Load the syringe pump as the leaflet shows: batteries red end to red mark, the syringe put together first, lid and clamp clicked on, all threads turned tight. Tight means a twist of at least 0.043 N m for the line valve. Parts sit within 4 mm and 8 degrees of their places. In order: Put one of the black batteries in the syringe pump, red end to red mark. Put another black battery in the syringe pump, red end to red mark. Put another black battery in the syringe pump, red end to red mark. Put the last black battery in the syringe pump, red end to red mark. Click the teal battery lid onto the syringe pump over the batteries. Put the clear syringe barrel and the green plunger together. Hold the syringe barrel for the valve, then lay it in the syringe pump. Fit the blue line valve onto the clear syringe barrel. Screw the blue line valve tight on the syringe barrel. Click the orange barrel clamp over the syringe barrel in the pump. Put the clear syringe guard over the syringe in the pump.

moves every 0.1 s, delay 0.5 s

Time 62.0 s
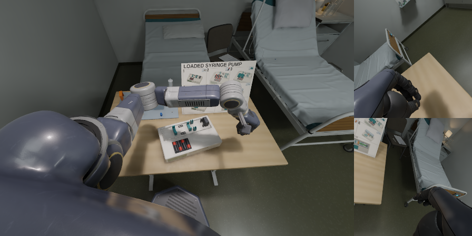C554 R637584258500600500544500590096t515488623i521606624m504606625r487607622l472604602e610586182 L565617316500600500400500494000t516459624i525445626m506447626r490459561l479460555e464583333 E526554

L455489519500496501500t500501500
L456493523500496501500e459501489
L457497526500495500500e460503485
L458500528500495500500e463505483
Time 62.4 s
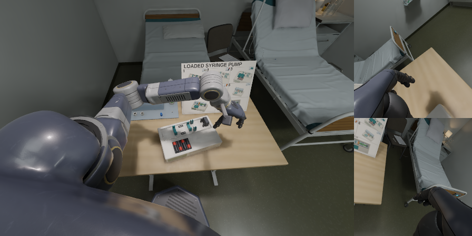C554 R637584258500600500544500590096t515488623i521606624m504606625r487607622l472604602e610586182 L545609322501600500401501488096t515512623i524395625m506395626r490459565l479461560e447582334 E526554

L459502529499496501500e466506482
L460503531499496501500e471505482
L460504531500496500500e474505481
L460504530501495500500e477504481
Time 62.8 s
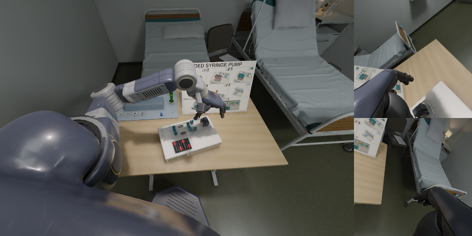C554 R637584258500600500544500590096t515488623i521606624m504606625r487607622l472604602e610586182 L528607331501600500402501482096t515512623i524395624m506393625r490460566l479461560e429584328 E526554

L460504530500495500500e480503483
L460504530500496500500
L460503531500496501500
L460503531500495501500
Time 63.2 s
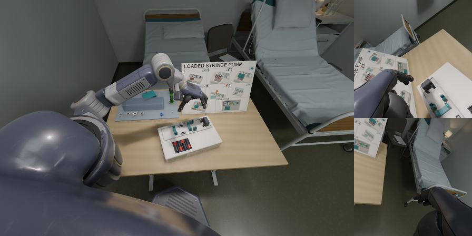C554 R637584258500600500544500590096t515488623i521606624m504606625r487607622l472604602e610586182 L511609344500600499403500476096t515512623i524395624m506393625r490460566l479461560e416586320 E526554

L460504530501495500500e490498490
L460503530501495500500e491497492
L460504530500496500500e494496496
L462507531500496500500e497498498
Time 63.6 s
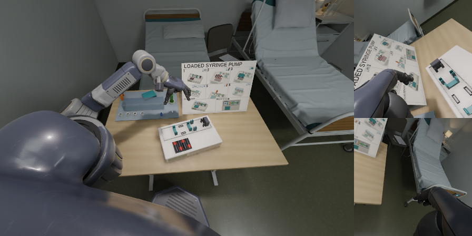C554 R637584258500600500544500590096t515488623i521606624m504606625r487607622l472604602e611586182 L493610358500600499405500469096t515512623i524394624m506393625r490460566l479461560e408588313 E526554

L464510532501495501500e500498501
L468516532500496501500e503499504
L472522532500496500500e506501506
L476527533501496500500e510502509
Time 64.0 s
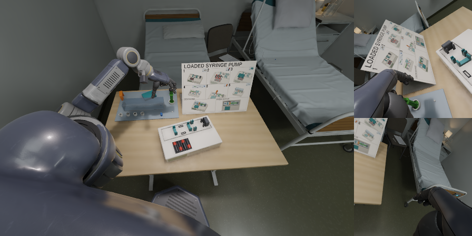C554 R637584258500600500544500590096t515488623i521606624m504606625r487607622l472604602e611586182 L476612371501600499407500463096t515512623i524394624m506393625r490460566l479461560e404587309 E526554

L478530532501497500500e513503511
L481532532501497500500e516502514
L481532531501496501500
L483529529501497501500
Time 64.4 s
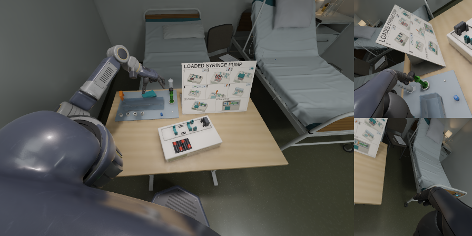C554 R637584258500600500544500590096t515488623i521606624m504606625r487607622l472604602e611586182 L462619386500600499410500457096t515512623i524394624m506393625r490460566l479461560e406587310 E526554

L485525525500498500500
L489518518500498500500
L493512511
L496505505
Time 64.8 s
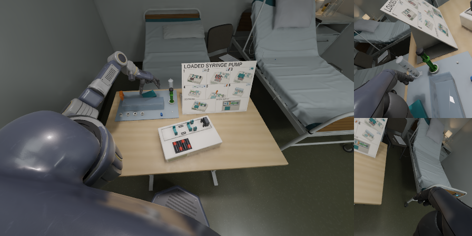C554 R637584258500600500544500590096t515488623i521606624m504606625r487607622l472604602e611586182 L452635401500600500412500452096t515512623i524394624m506393625r490460566l479461560e412588316 E526554

hold
hold
hold
hold
